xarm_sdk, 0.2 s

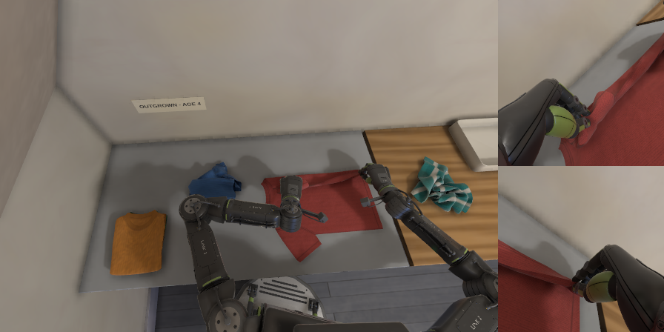R 641 -179 41, 45 14 -88, 84 25 47, 0, tips 15 41 125, 21 53 126, 4 51 126, -12 47 122, -27 49 109. L 504 95 65, 35 1 -94, -94 -2 -35, 0, tips 15 -39 125, 22 -51 126, 5 -48 126, -12 -47 122, -27 -49 109. Base. Camera 121 188 920, 45 10 -89, 22 -98 0
right.set_servo_cartesian([640.8, -178.5, 40.8, 151.6, -0.5, 106.8])
right.set_gripper_position(0)
right.move_thumb(14.6, 40.6, 124.9)
right.move_index(20.9, 52.8, 126.3)
right.move_middle(3.7, 50.9, 125.5)
right.move_ring(-12.5, 46.7, 122.1)
right.move_little(-27.3, 49.4, 109.5)
left.set_servo_cartesian([503.7, 94.9, 65.0, -159.7, 0.2, -88.5])
left.set_gripper_position(0)
left.move_thumb(15.3, -38.7, 124.9)
left.move_index(22.4, -51.2, 126.0)
left.move_middle(4.6, -48.2, 125.6)
left.move_ring(-12.5, -46.8, 122.0)
left.move_little(-27.1, -48.9, 109.4)
base.move(0.0, 0.0, 0.0)

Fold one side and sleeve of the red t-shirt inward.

right.set_servo_cartesian([636.9, -180.1, 35.8, 149.6, -0.7, 106.8])
right.move_thumb(19.6, 76.1, 106.3)
right.move_index(19.2, 30.7, 116.1)
right.move_middle(4.8, 40.6, 119.9)
right.move_little(-27.1, 50.1, 109.4)
left.set_servo_cartesian([493.5, 91.4, 51.2, -158.6, 0.4, -88.5])
left.move_thumb(19.7, -74.7, 106.4)
left.move_index(18.2, -29.1, 115.1)
left.move_middle(5.0, -38.4, 120.3)
left.move_ring(-12.5, -46.7, 122.0)
left.move_little(-27.0, -48.8, 109.4)
